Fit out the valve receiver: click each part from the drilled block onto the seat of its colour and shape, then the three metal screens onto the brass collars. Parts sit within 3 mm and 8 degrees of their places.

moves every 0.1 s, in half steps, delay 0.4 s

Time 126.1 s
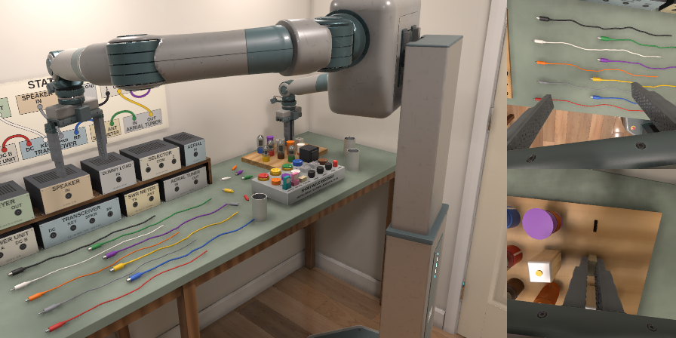C521 R536681774500600500571500571011e598589720 L386611541500600500550500586128e447534481

R505388432500482500500
R508404398499470501500
R509424374497460500500
R509444363497454500500
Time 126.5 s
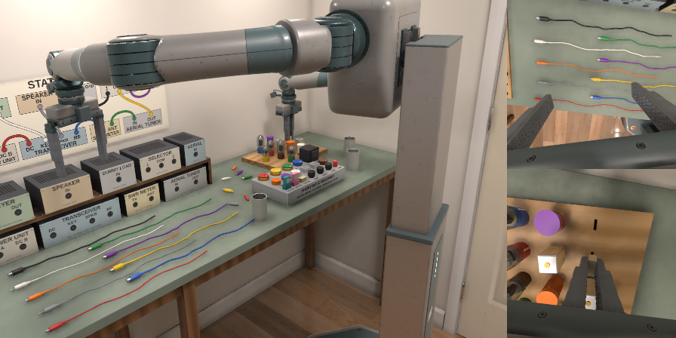C521 R536670773500600500571500571011e605584723 L386611541500600500550500586128e447534481

R508462359497450500500
R508476361497448500500
R508484367497446500500
R509490371499446499500
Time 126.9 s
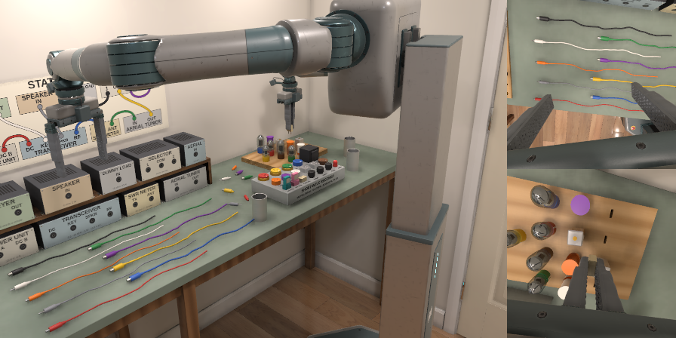C521 R537655759500600501559499581011e617578725 L386611541500600500550500586128e447534481

R509494377499448499500
R508498378499448499500
R508498381497448500500
R508500381497446500500
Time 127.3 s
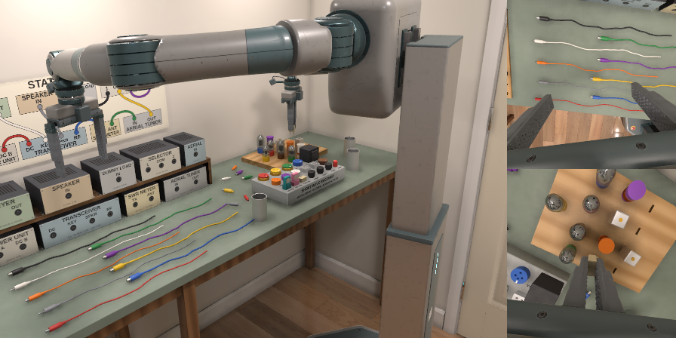C521 R538651738499600501535499594011e623577724 L386611541500600500550500586128e447534481

R506500383497448500500
R508500384499448499500
R506500383500448500500
R508500381500448500500
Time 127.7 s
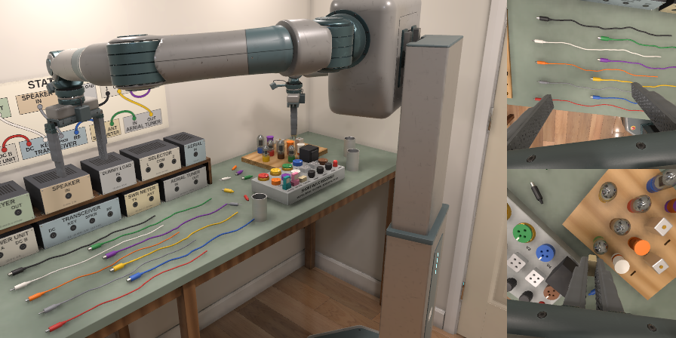C521 R539651719500600501507499600011e624578724 L386611541500600500550500586128e447534481

R508500378500448500500
R508500373499448499500
R508500367497448500500
R509506360497448500500
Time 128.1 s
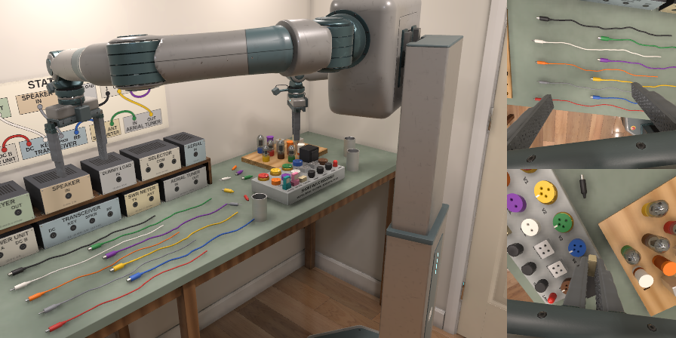C521 R540651701500600501479499598011e622582722 L386611541500600500550500586128e447534481

R510514356500450500500
R509528363500456500500
R508540378500464500500
R505550409497474500500
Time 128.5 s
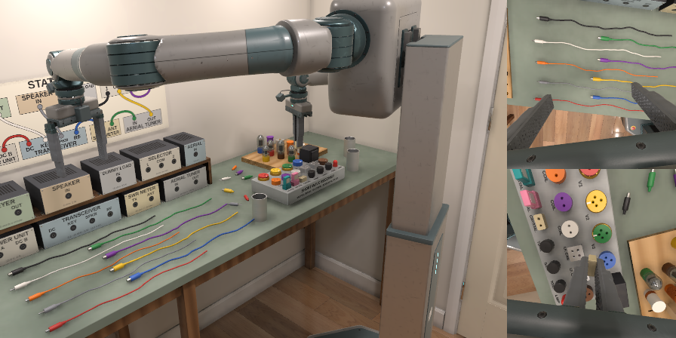C521 R540651684500600501456500590011e617587721 L386611541500600500550500586128e447534481

R505552441
R504540470
hold
hold
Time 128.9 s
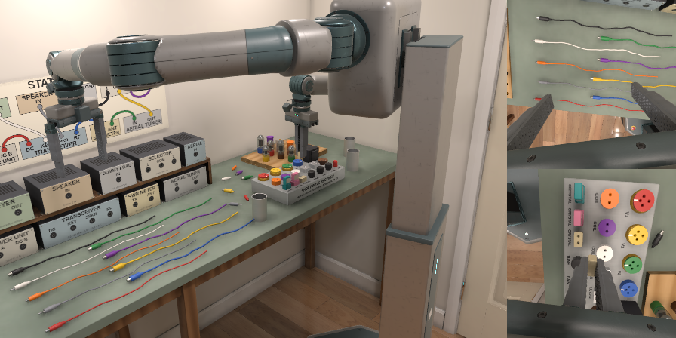C521 R542656661500600501433500575011e607600713 L386612541500600500550500586128e447534481

hold
hold
hold
hold
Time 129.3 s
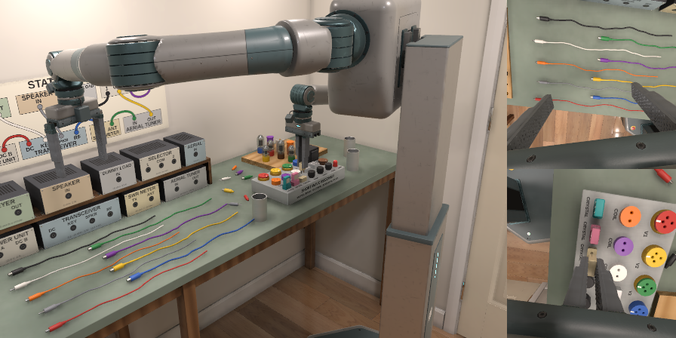C521 R542662656500600499430501571011e607603710 L386612541500600500550500586128e447534481

hold
hold
R503500503
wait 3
R503508500
R503518500
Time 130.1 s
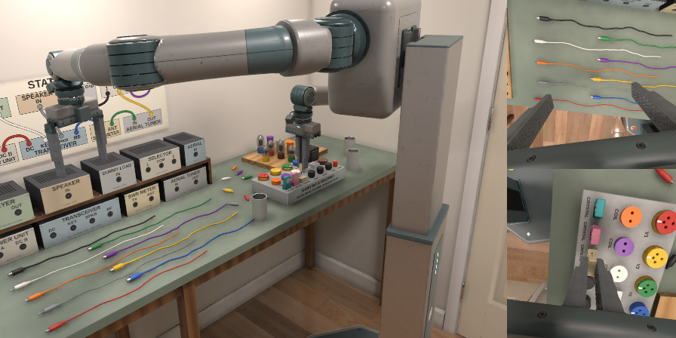C521 R542662656500600499430501571011e607603710 L386612541500600500550500586128e447534481

R503524500
R503524500
R503522500501500501500
R503524500
R503528500
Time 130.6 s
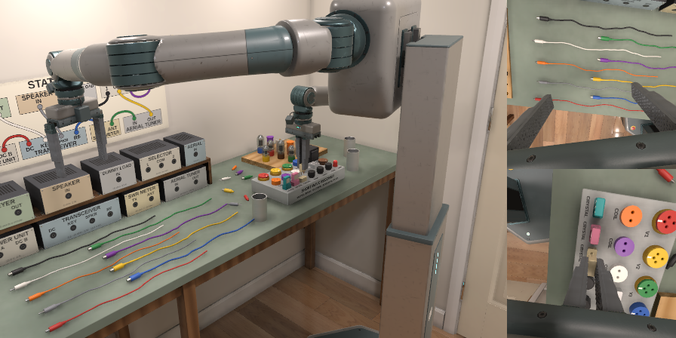C521 R542663656500600499430501571011e607603710 L386612541500600500550500586128e447534481

R503530500
R503528500
R503532500
R503534500
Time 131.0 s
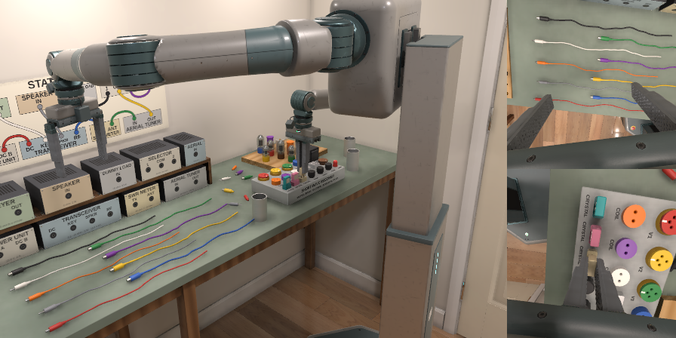C521 R542668656500600500430500572011e609604709 L386612541500600500550500586128e447534481

hold
hold
hold
R503514500
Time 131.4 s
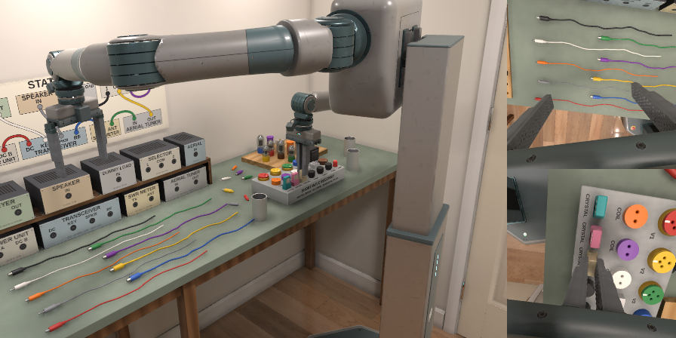C521 R542669656500600500430499572011e609604709 L386611540500600500550500586128e446534481

R503500500
R503496500
hold
hold
hold
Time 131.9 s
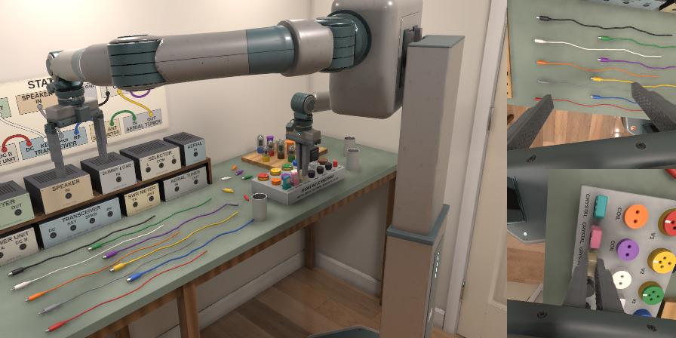C521 R542669656500600500430500571011e608604709 L386612541500600500550500586128e446535481

hold
hold
R503498500
hold
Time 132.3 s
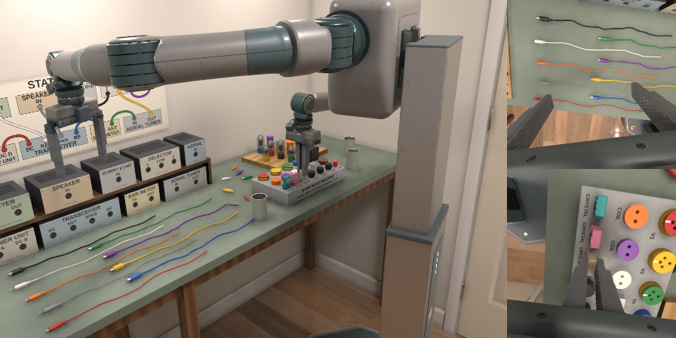C521 R542669656500600500430500572011e609605709 L386612541500600500550500586128e447534481

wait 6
R503498500500500500510
R503498500500500500509
hold
R501488501
R501470501
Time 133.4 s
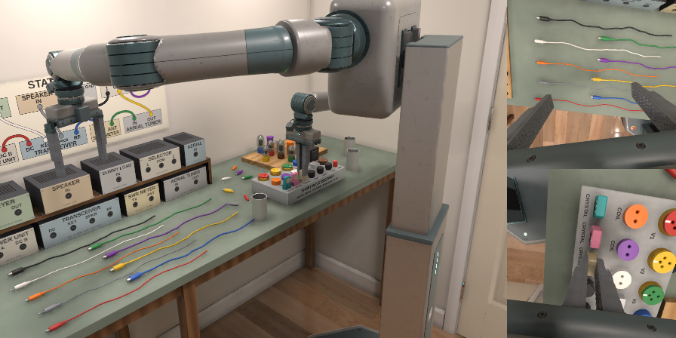C521 R542669656500600500430500572011e609604709 L386612541500600500550500586128e447534481

R500450514
R500436537
R499438569
R496450603500500500504
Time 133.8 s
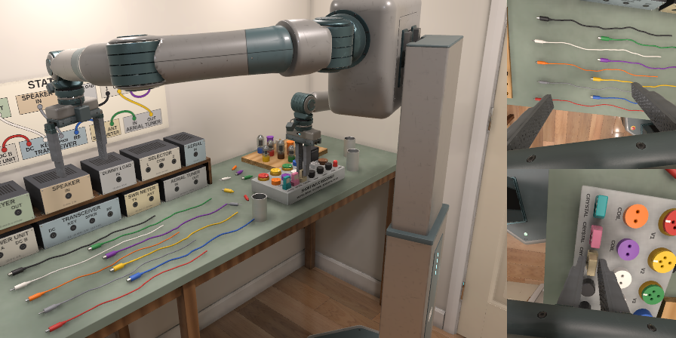C521 R542668656500600500430500572020e608604709 L386611541500600500550500586128e447534481

R496470626
R495484639500500500506
R495492644
R494496646500500500505
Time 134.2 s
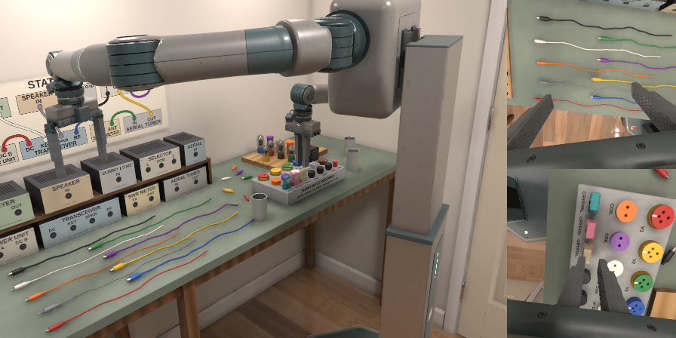C521 R541659662500600500430500572020e610597715 L386612541500600500550500586128e447534481

R492498647
R494500646500500500504
R494500646
R495500647501500501504
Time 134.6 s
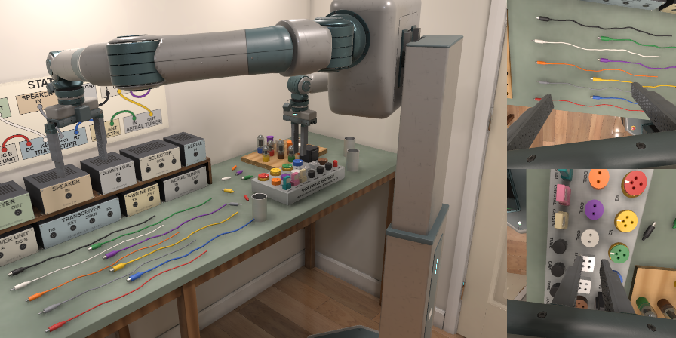C521 R540657683500600500430500571033e618585721 L386611541500600500550500586128e447534481

R494500646
R495500647501500501503
R494500646
R494502646
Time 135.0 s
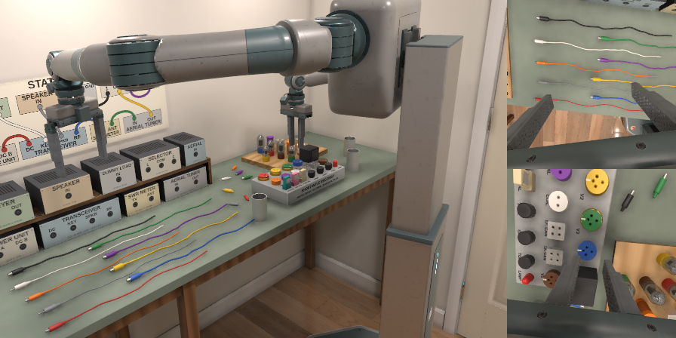C521 R539657706501600499430501571041e622577724 L386611541500600500550500586128e447534481

R495508639
R495516627
R496528600
R499538569
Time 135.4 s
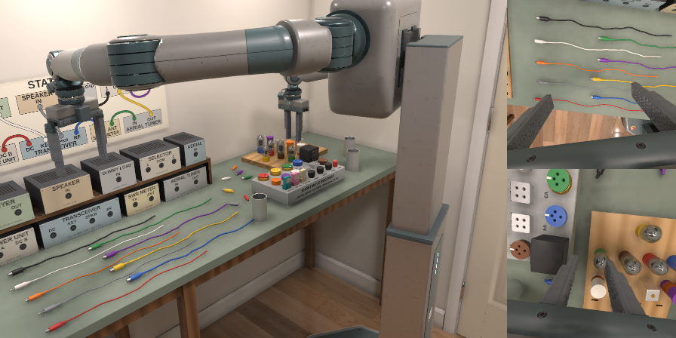C521 R538657729500600499430501571044e621574726 L386611541500600500550500586128e447534481

R500534540
R502522518
hold
hold
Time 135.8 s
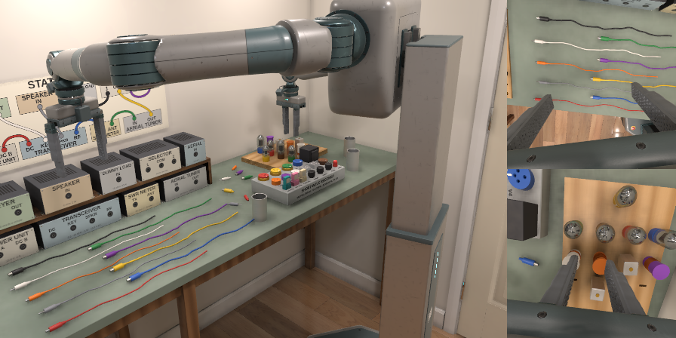C521 R537660748500600499430501571044e617575726 L386611541500600500550500586128e447534481

hold
R501500499
hold
R501502499
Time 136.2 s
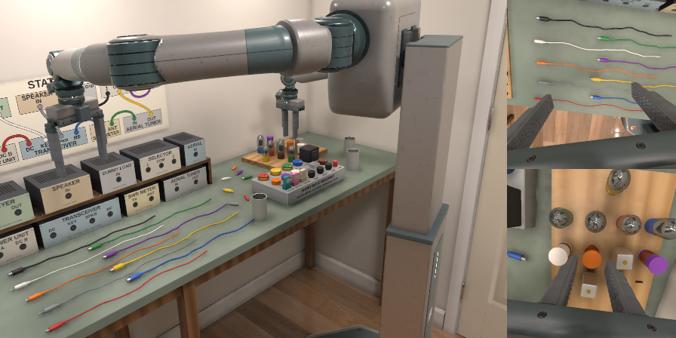C521 R537664752500600500430500571044e616577726 L386611541500600500550500586128e447534481

R501514499
R501530499
R501548499
R501556499
R501556499
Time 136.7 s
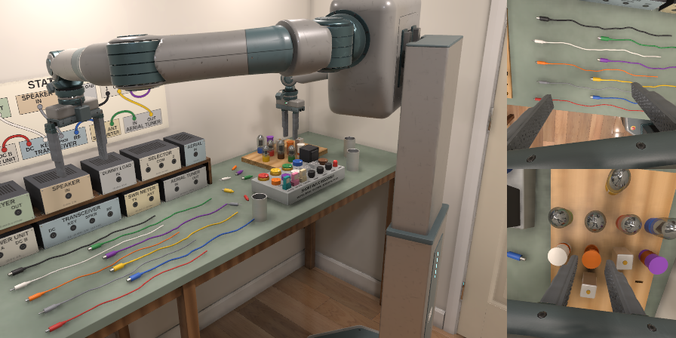C521 R536664752500600500430500571044e615577725 L386611541500600500550500586128e447534481

R501546499
R501528499
hold
hold
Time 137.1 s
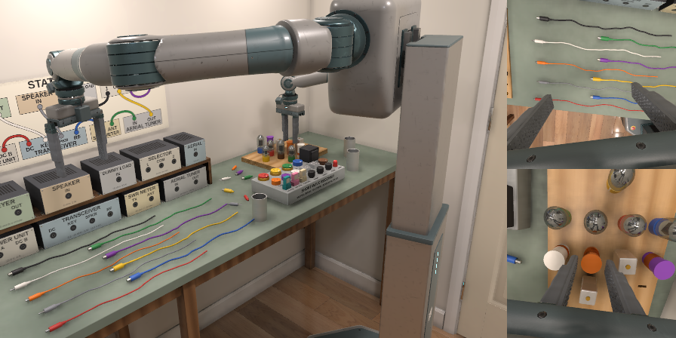C521 R536671752500600500430500571044e614581724 L386611541500600500550500586128e447534481

R501500499
hold
hold
R501498499500500500460
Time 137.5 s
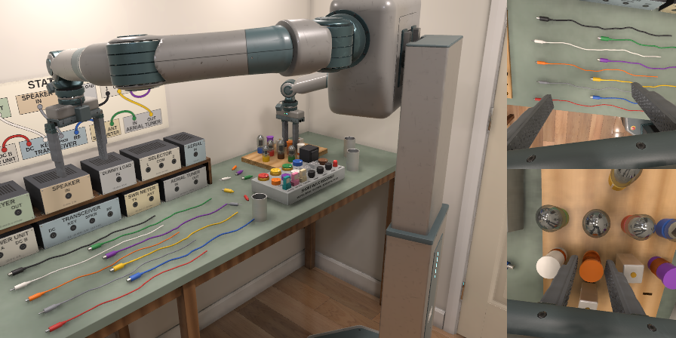C521 R536676752500600500430500571044e613582723 L386611541500600500550500586128e447534481

R501498499500500500460
R501498499500500500461
hold
R501494499
R501480499
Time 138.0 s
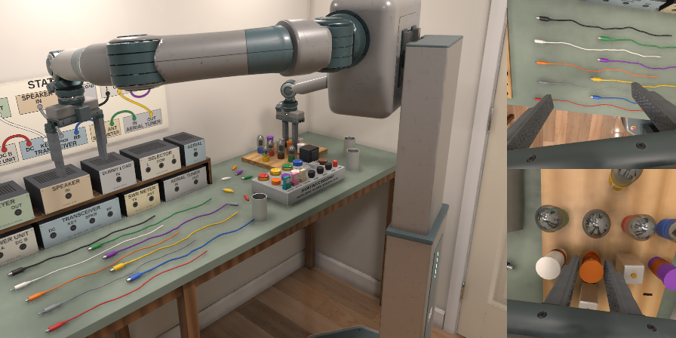C521 R536677752500600500430500571032e613583723 L386611541500600500550500586128e447534481

R500458497
R500432494
R497408489
R493388479
R487378465
R480376446
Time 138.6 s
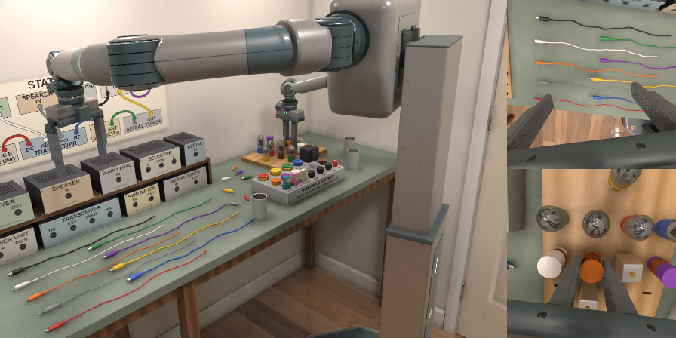C521 R536674752500600500430500571032e613582724 L386611541500600500550500586128e447534481

R471384429
R463404410501500499500
R457424398e460494506
R454448393
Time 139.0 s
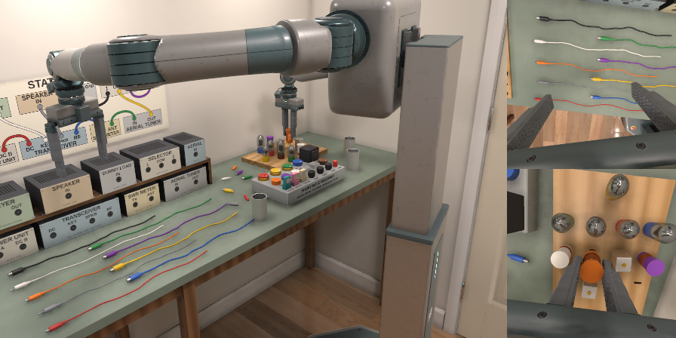C521 R535657748500600500430500571032e616574727 L386611541500600500550500586128e447534481

R458466397
R464482411
R473492431
R484496456
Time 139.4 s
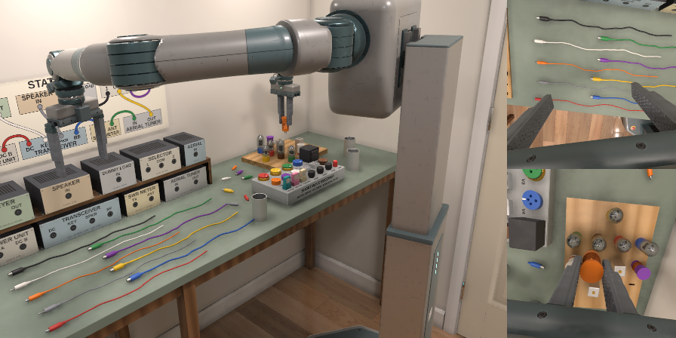C521 R529642735500600501430499571032e613572728 L386611541500600500550500586128e447534481

hold
hold
hold
hold
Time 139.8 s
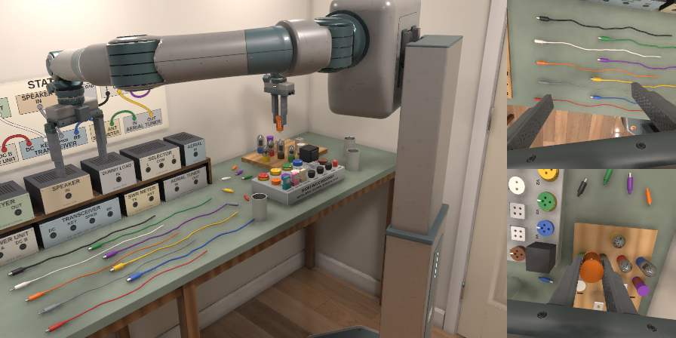C521 R523639723501600501430500571032e608574727 L386612541500600500550500586128e447534481

R500504480500506500500
R498510459500514500500
R497518426500528500500
R495526400500542500500
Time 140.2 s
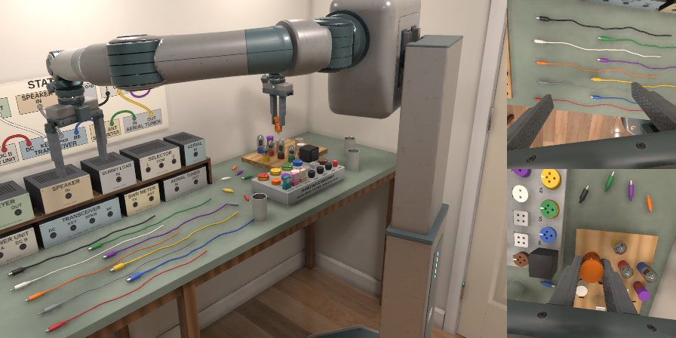C521 R522639720501600501430500571032e607575727 L386611541500600500550500586128e447534481

R492532371500560500500
R489538352499578501500
R491540339499592501500
R489542335499600501500
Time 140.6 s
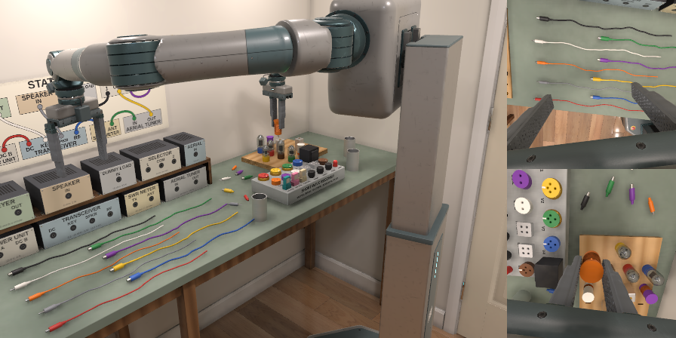C521 R522642711501600501439500579032e605578725 L386611541500600500550500586128e447534481

R489542332499602501500e433582440
R491542333499600501500e426562447
R491540344499588501500e423542455
R492536360499572501500e428536457
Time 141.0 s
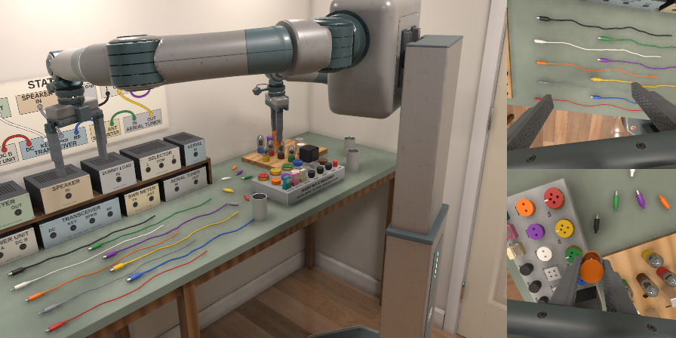C521 R520648688501600501479499598032e598591718 L386611541500600500550500586128e447534481

R494528387497552500500e440534458
R497520412497536500500e452524466
R500512446497522500500e469512480
R501506473e483504492
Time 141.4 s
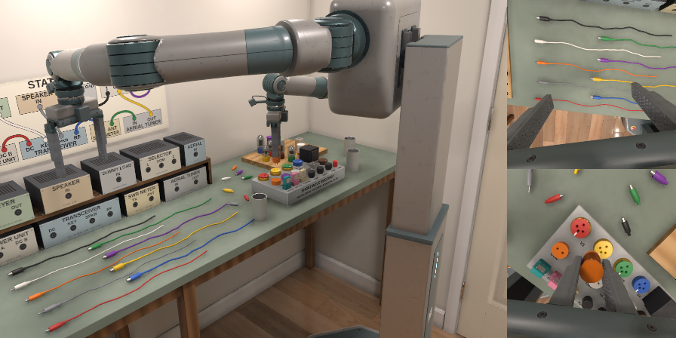C521 R518655663500600501528499596032e587600710 L386612541500600500550500586128e447534481

Re491500497
R503500497
hold
hold
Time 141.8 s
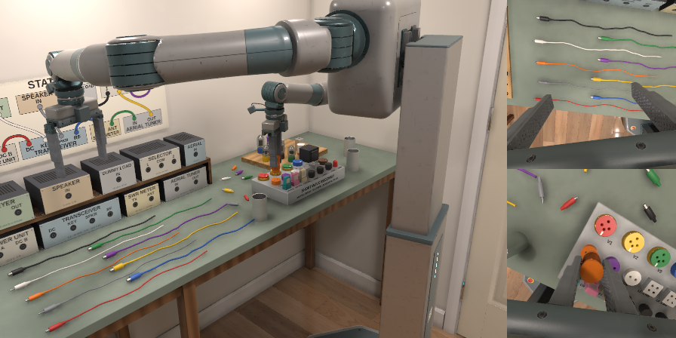C521 R517657652500600500542500591032e581603706 L386612541500600500550500586128e447534481

R503510500501500501500
R506520500
R506526500
R504524501
R503522500
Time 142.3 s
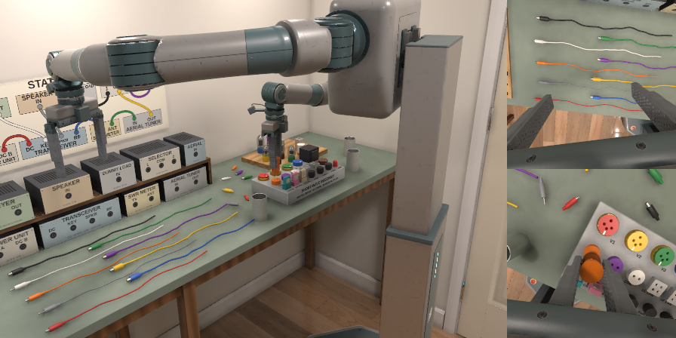C521 R517658652500600499543500590032e581603706 L386612541500600500550500586128e447534481

R501522501
R503526500
R503528500
R503528500
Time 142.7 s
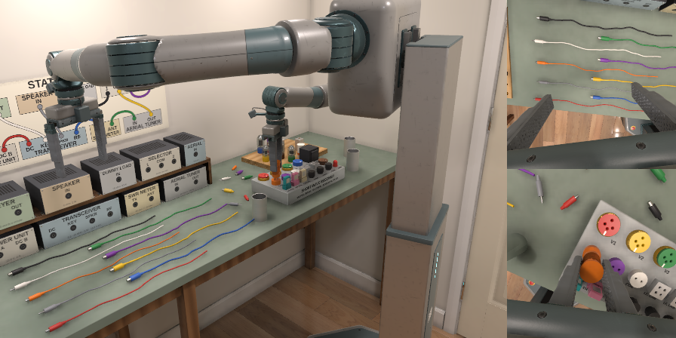C521 R517662652500600500543500590032e582604706 L386612541500600500550500586128e447534481

R504534501
R504536501
hold
hold
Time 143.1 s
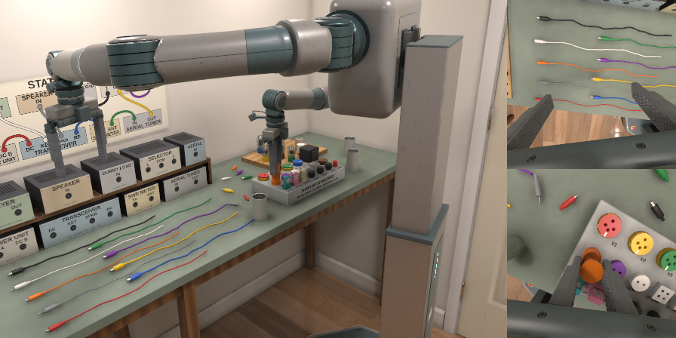C521 R517664652500600500543500590032e583605705 L386611541500600500550500586128e447534481

hold
R503516500
R503500500
R503496500
hold
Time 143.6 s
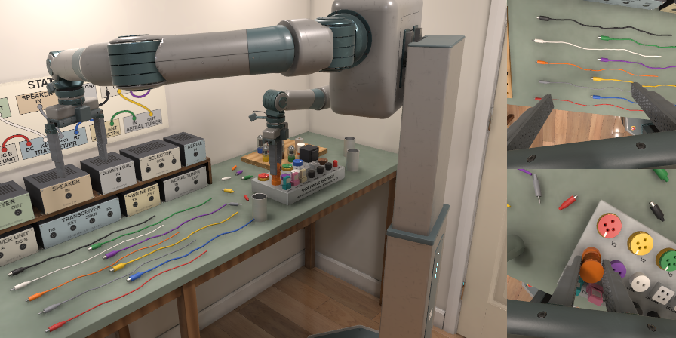C521 R517664652499600500543500590032e583605705 L386611541500600500550500586128e446534481

hold
hold
R503496500
hold
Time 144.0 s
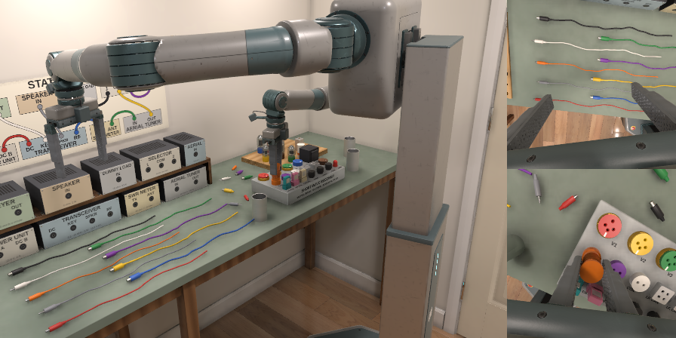C521 R517664652500600500543500590032e583606705 L386612541500600500550500586128e446535481

R503496500500500500510
R503496500500500500509
hold
hold
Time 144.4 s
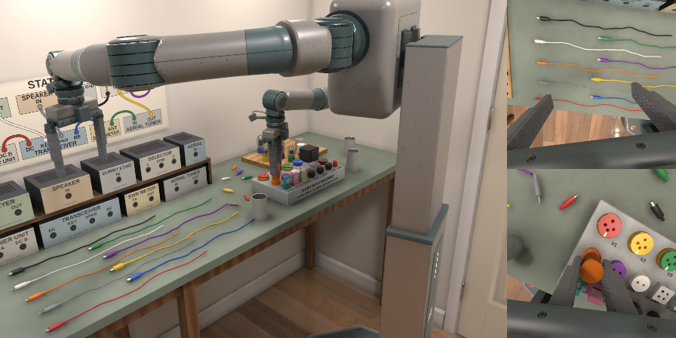C521 R517664652500600500543500590032e583606705 L386611541500600500550500586128e447534481

R503496500
R503480500
R503460503
R503434508e478466523
R502418521e473438541
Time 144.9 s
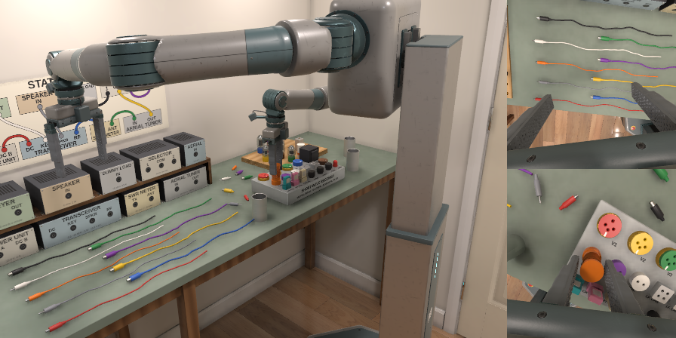C521 R517664652500600500543500590041e583605705 L386611541500600500550500586128e447534481

R502424555500502500500e492424557
R501442591
R502468623499504499500
R501486641499506499500
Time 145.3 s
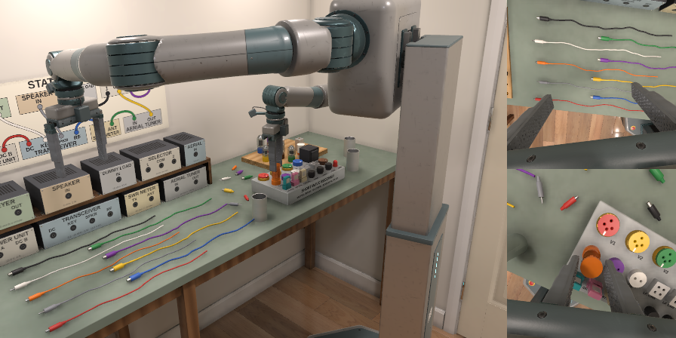C521 R517658652499600500543500590041e581601708 L386612541500600500550500586128e447534481

R501500650
R499508654500506500500
R498512656501506501500
R498512656501508501500
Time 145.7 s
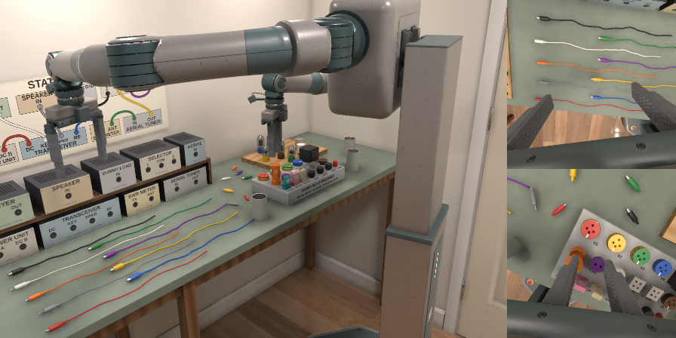C521 R517649666500600500544500590041e586590717 L386612541500600500550500586128e447534481

R499512654501508501500
R501514656501508501500
R499514654501508501500
R499514654501508501503
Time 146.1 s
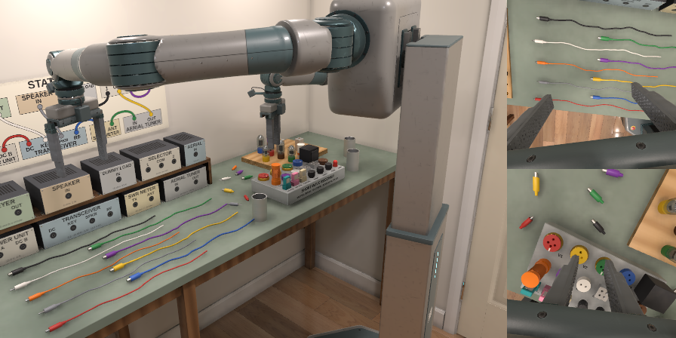C521 R516650689500600499547500588041e596583723 L386611541500600500550500586128e447534481

R499514654501508501500
R499514654501508501500
R499514654503508500500e477482506
R498512653503508500500
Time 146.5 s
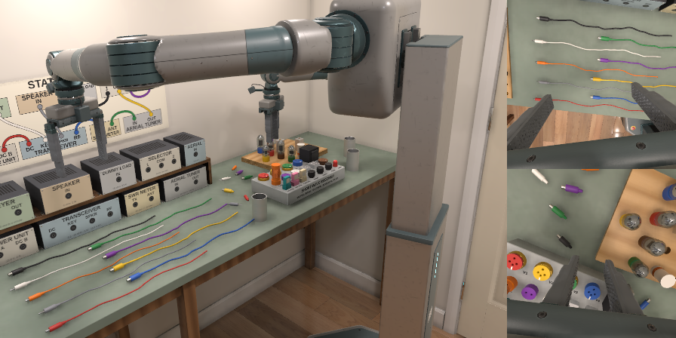C521 R515653713500600499551500586041e600579725 L386611541500600500550500586128e447534481

R499512654503506500500
R499514651501506501500
R499520643
R498526627503504500500
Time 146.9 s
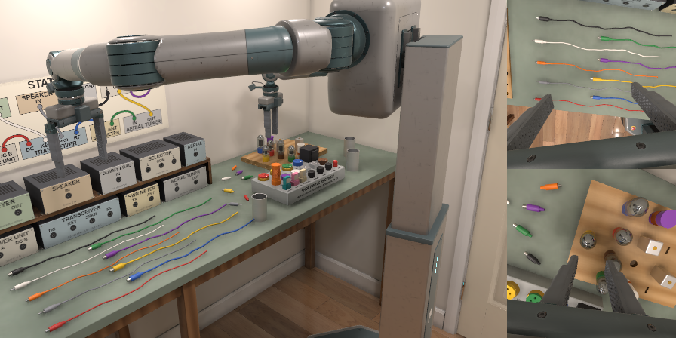C521 R515655737500600499555501584044e598576726 L386611541500600500550500586128e447534481

R499534598
R500538565503502500500
R502530535
hold
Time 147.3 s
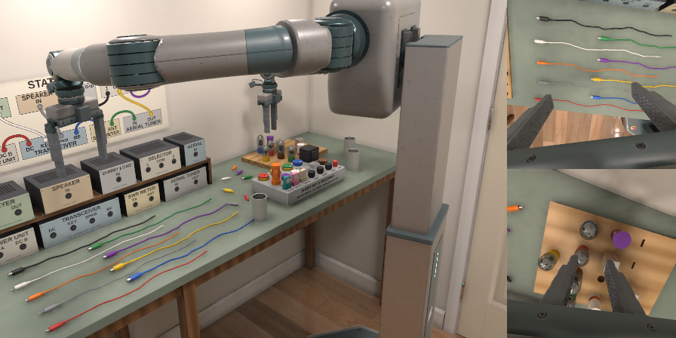C521 R515658761500600499557501582044e590575725 L386611541500600500550500586128e447534481

R501506504
hold
hold
hold
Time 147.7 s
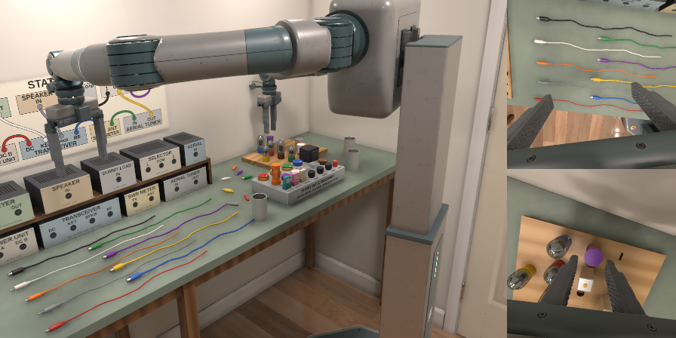C521 R514663772500600499558501582044e582576724 L386612541500600500550500586128e447534481

hold
hold
hold
R501496496
